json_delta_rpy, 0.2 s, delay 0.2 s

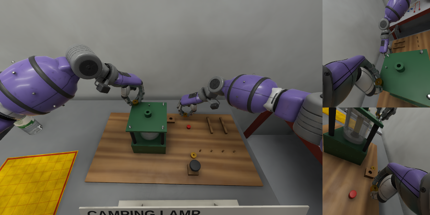R 598 -126 786, 0 0 -100, 34 94 0, 17, tips 16 31 124, 24 63 125, 6 63 125, -10 41 59. L 537 103 941, 3 -1 -100, -64 77 -3, 18, tips 15 -26 125, 24 -61 126, 7 -57 126, -10 -43 56. Base. Head 0 47. Camera 174 0 1288, 68 0 -73, 0 -100 0

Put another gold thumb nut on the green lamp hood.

{"right": {"position": {"x": -2.6, "y": 3.8, "z": 47.6}, "rotation": {"roll": 0.0, "pitch": -0.1, "yaw": 0.2}, "grip": 0.02, "ring": {"ring_x": 0.0, "ring_y": 0.4, "ring_z": -1.3}}, "left": {"position": {"x": -5.5, "y": 13.0, "z": 18.1}, "rotation": {"roll": 0.0, "pitch": 0.2, "yaw": -1.5}, "grip": 0.33, "thumb": {"thumb_x": -0.1, "thumb_y": 3.5, "thumb_z": -0.5}, "index": {"index_x": 0.1, "index_y": -5.9, "index_z": -0.9}, "middle": {"middle_x": -0.4, "middle_y": -8.5, "middle_z": -0.8}, "ring": {"ring_x": 0.0, "ring_y": 1.1, "ring_z": 3.0}}}
